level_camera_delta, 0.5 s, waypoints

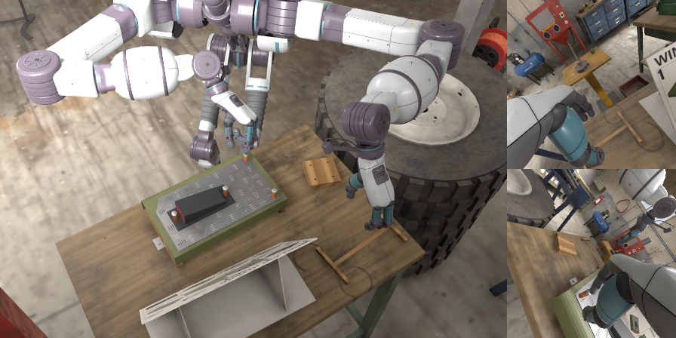R -46 1130 962, -9 93 -35, 84 -12 -53, 15, tips 21 33 153, 23 83 155, 9 54 93. L 270 1049 687, -9 99 15, -52 -17 84, 68, tips 22 -13 153, 33 -102 155, 9 -102 154. Base. Camera 1255, 0 79 61, 100 0 0

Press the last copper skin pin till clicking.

R501492498504500504501t500499500i500500500m500500500 L500502498500500500501t500500500i500500500m500500500 B500500500
